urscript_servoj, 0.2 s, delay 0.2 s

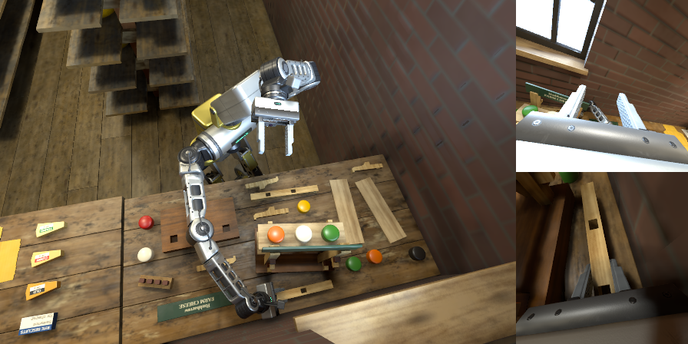R joints 94 37 -115 34 -27 64 -75, 660 -313 30, 38 57 -73, 83 -55 0, 30. L joints 147 5 -73 64 -84 61 -132, 381 -139 602, 68 -70 -22, -67 -72 19, 57. Torso joints 283. Base. Camera 554 -404 1119, -28 33 -90, 71 70 4
servoj([1.6377, 0.6419, -2.0067, 0.5919, -0.4760, 1.1138, -1.3145]) # right
rq_move(186) # right
servoj([2.5577, 0.0927, -1.2676, 1.1193, -1.4700, 1.0672, -2.2991]) # left
rq_move(122) # left
set_torso([0.283])
set_base([0.000, 0.000, 0.0000])

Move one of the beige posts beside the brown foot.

servoj([1.7277, 0.8535, -2.0183, 0.7882, -0.5286, 1.1358, -1.3203]) # right
rq_move(255) # right
servoj([2.5582, 0.0933, -1.2675, 1.1206, -1.4701, 1.0674, -2.2983]) # left
set_base([0.000, 0.000, -0.0001])
